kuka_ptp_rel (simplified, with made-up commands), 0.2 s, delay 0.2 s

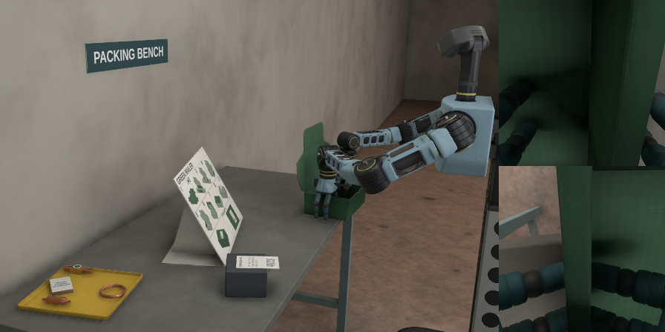R joints 53 39 -67 98 62 -91 -32, 466 -160 805, 0 1 -100, 10 100 1, 3, tips 19 -11 106, 19 8 106, -19 9 105, -19 -11 106. L joints 56 19 -69 80 57 -93 -40, 493 65 797, 0 1 -100, 9 100 1, 79, tips 19 47 131, 19 -48 131, -19 -48 131, -19 47 131. Torso joints 674. Base. Camera 65 2002 1493, 34 -90 -26, -93 -36 2

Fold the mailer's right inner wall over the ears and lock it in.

R: PTP_REL {A1 -0.49, A2 -0.49, A3 -0.35, A4 -1.47, A5 -0.41, A6 0.75, A7 -0.26}
R: GRIP(0.1)
R: SET_thumb({thumb_x 0.0, thumb_y -2.1, thumb_z 1.8})
R: SET_index({index_x 0.0, index_y 0.5, index_z -1.1})
R: SET_middle({middle_x 0.0, middle_y 1.2, middle_z 1.1})
R: SET_ring({ring_x 0.0, ring_y -1.9, ring_z 1.8})
L: PTP_REL {A1 0.08, A2 -0.21, A3 0.00, A4 -0.47, A5 0.04, A6 0.06, A7 -0.22}
L: GRIP(81.9)
L: SET_index({index_x 0.0, index_y 0.0, index_z 1.0})
